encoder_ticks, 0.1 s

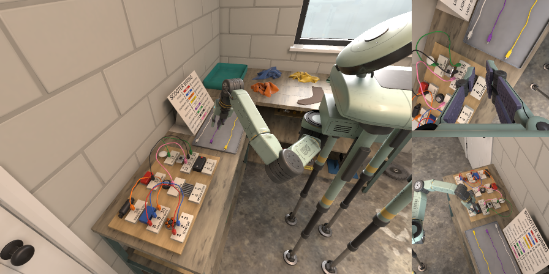R joints -72 103 59 113 74 92 18, 680 51 226, 35 -15 -93, -87 -42 -26, 20. Torso joints 586. Base. Camera 439 808 812, 28 -71 -64, -94 -33 -5
1230,3220,2714,3338,2885,3096,2258,20,586,0,0,2048

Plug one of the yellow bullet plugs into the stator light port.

1288,3263,2754,3341,2870,3136,2267,20,586,0,0,2048
